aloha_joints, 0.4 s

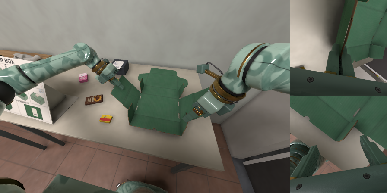R joints 104 44 -78 129 126 -106 69, 423 -116 167, 10 20 -97, 77 -64 -5, 78. L joints 89 58 -75 94 138 -85 55, 546 223 114, 0 -61 -80, 0 -80 61, 2. Torso joints 215. Base. Head 12 48. Camera 199 16 466, 65 14 -74, 21 -98 0
[1.546, 1.005, -1.304, 1.636, 2.411, -1.491, 0.964, 0.02, 1.809, 0.769, -1.354, 2.250, 2.204, -1.849, 1.201, 0.71, 0.215, 0.000, 0.000, 0.000, 0.209, 0.838]

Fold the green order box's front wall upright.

[1.546, 1.006, -1.303, 1.637, 2.411, -1.490, 0.962, 0.01, 1.861, 0.425, -1.473, 2.176, 2.072, -1.921, 1.248, 0.88, 0.215, 0.000, 0.000, 0.000, 0.209, 0.838]
